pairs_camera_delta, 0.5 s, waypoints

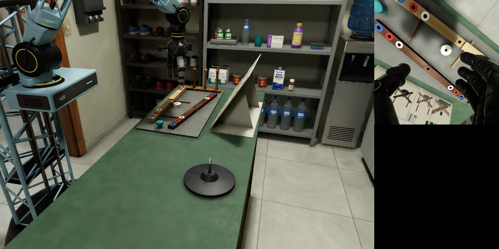R -43 -236 1340, 0 90 44, -22 -43 87, 92, tips 0 -63 176, 30 52 178, 0 52 178, -30 52 178. Base. Camera 574, 0 -89 -45

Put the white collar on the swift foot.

position x=-3 y=+32 z=+35 rotation rx=+0.0 ry=+19.2 rz=+9.7 grip=-14 thumb thumb_x=+0 thumb_y=+9 thumb_z=+0 index index_x=+0 index_y=-3 index_z=+0 middle middle_x=+0 middle_y=-3 middle_z=+0 ring ring_x=+0 ring_y=-3 ring_z=+0 | base forward=+0 left=+0 turn_left=+0.0
